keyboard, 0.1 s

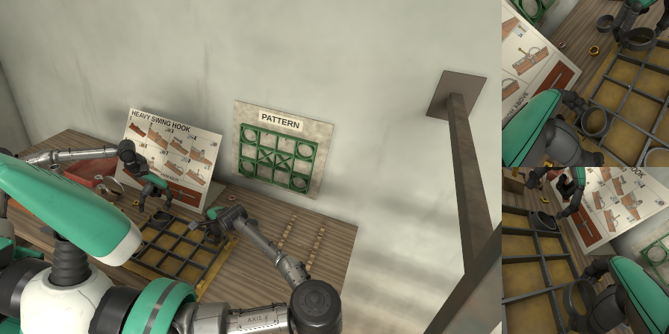R -72 790 743, -7 99 9, -33 -11 94, 56, tips 15 10 124, 24 80 125, 6 81 125, -10 43 56, -22 42 51. L -280 768 829, -14 93 -33, -79 -31 -53, 70, tips 15 -4 124, 24 -89 125, 6 -89 125, -10 -40 66, -21 -40 59. Base. Camera 851, 4 57 82, 100 -6 0

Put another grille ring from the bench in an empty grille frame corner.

R> a1 f1 x15 L> x7 thumb 0 -4 0 index 0 4 0 middle 0 4 0
